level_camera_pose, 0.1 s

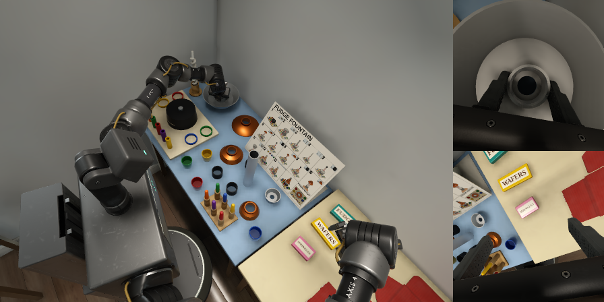R 377 779 177, 10 97 21, 34 17 -93, 110. L 12 1063 1075, 9 87 49, 98 0 -18, 55. Base. Camera 1867, 3 83 55, 100 -4 0
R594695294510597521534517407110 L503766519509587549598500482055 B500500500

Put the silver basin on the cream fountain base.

R594695294510597522534517408110 L496755514515587548595500469046
